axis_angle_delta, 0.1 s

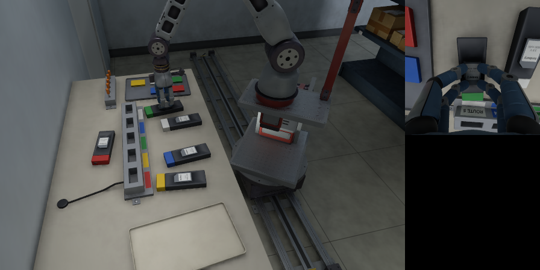R 492 -414 48, 0 0 -100, 69 72 1, 17, tips 19 -16 147, 18 17 148, -18 16 148, -18 -15 147. Base. Camera 1335 142 744, -68 -31 -66, -42 91 0

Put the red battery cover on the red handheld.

position: -0.2 -0.1 0.4; gripper: 1.8; thumb: 0.0 -0.2 -0.1; index: 0.0 0.2 -0.1; middle: 0.0 0.2 -0.1; ring: 0.0 -0.3 0.0
base: 0.0 0.0 0.0
